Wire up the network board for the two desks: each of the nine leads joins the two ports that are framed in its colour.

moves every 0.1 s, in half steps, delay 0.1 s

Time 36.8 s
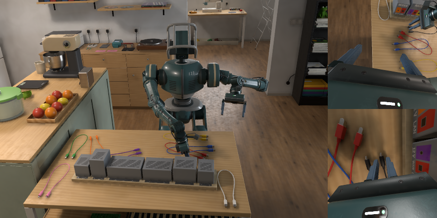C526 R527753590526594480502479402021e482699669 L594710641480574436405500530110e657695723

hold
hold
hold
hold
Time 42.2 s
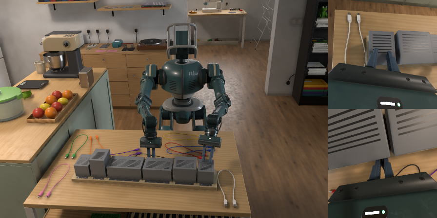C526 R475742581497597476401500512012e461695667 L546734560479577440406500533025e582699663

R499502486
R497500482496500498500
hold
hold
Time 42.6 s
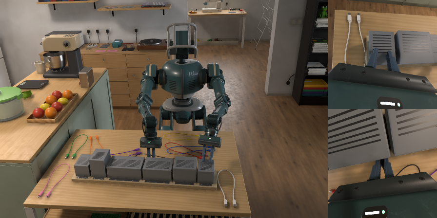C526 R475742581497597476401500512012e462694667 L546734560479577439406500533025e582699663

R498502490
R500502498496500500510
R500502500
hold
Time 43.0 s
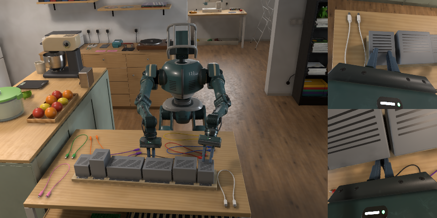C526 R475741581498597475401501511020e459697668 L546734560479577440406500533025e582699663

hold
hold
R500498498
R500490500
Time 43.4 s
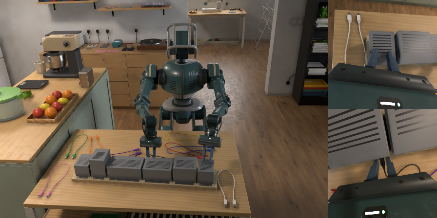C526 R475741581497597474401501512022e458697668 L546734560479577440406500533025e582699663

R502478504500498500500
R504468506500494500503
R514468511502482498500e478492503
R527474517504468498500
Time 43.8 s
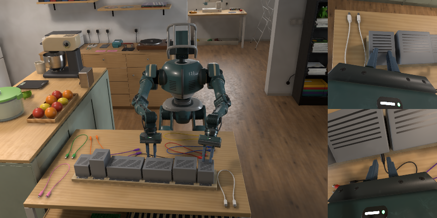C526 R476734584500597474400501506025e455697668 L546734560479577440406500533025e582699663

R541490520504448496500
R553506524504432492500
R561516523500424490500
R563518525498420490500
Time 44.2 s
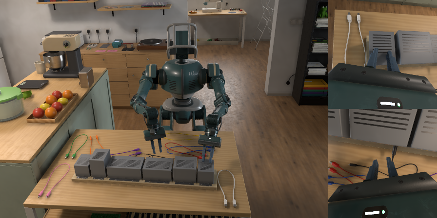C526 R487734589514597479408505461025e453699669 L546734560479577440406500533025e582699663

R563518525494418488500
R565518525491418486500
R565518525487420485500
R563518525483424485500
